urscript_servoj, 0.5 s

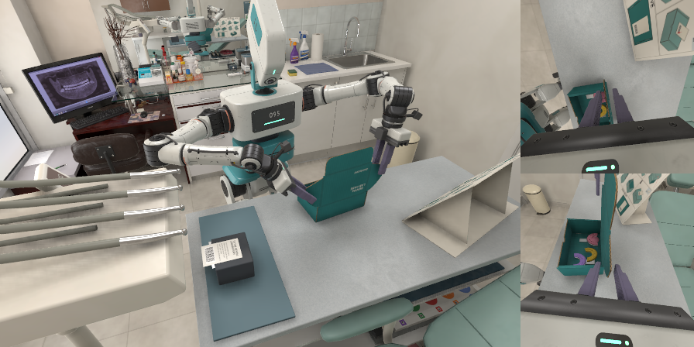R joints 103 52 -97 105 118 -49 -29, 501 -73 143, 20 68 -71, 96 -27 1, 33. L joints 113 35 -99 76 -69 96 -55, 532 202 174, 0 -8 -100, 99 -11 1, 26. Torso joints 301. Base. Camera 1064 -528 742, -73 36 -58, 47 88 -4
servoj([1.7920, 0.9143, -1.6917, 1.8393, 2.0526, -0.8630, -0.5043]) # right
rq_move(189) # right
servoj([1.9745, 0.6109, -1.7192, 1.3246, -1.2108, 1.6748, -0.9606]) # left
rq_move(203) # left
set_torso([0.301])
set_base([0.000, 0.000, 0.0000])

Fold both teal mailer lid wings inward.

servoj([1.7845, 0.9032, -1.6985, 1.8415, 2.0346, -0.8432, -0.4891]) # right
rq_move(255) # right
servoj([1.9711, 0.6114, -1.7315, 1.3274, -1.2085, 1.6608, -0.9698]) # left
rq_move(254) # left
